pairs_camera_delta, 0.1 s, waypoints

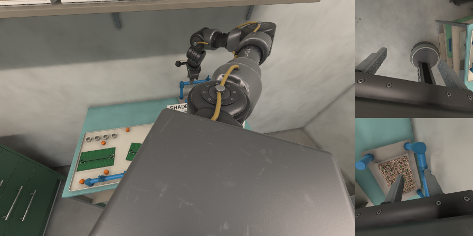R 79 -242 886, -6 33 94, -17 -93 32, 44. L -564 405 144, 0 63 78, 34 -73 59, 110. Base. Head -70 51. Camera 758, 0 -63 -78

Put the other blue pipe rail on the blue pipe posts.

R: position x=-80 y=+67 z=-29 rotation rx=-3.5 ry=+0.6 rz=-0.3 grip=+1 | L: position x=-1 y=+0 z=+0 | base forward=+0 left=+0 turn_left=+0.0 | head pan=+0.9 tilt=-0.1
